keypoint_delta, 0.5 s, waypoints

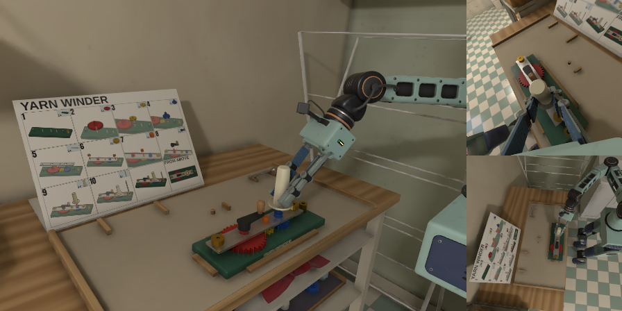R 122 309 638, -57 80 -21, -35 0 94, 30. Base. Camera 416, 2 34 94, 100 -4 0

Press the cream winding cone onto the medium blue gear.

R498507500498501508504501492 B500500500
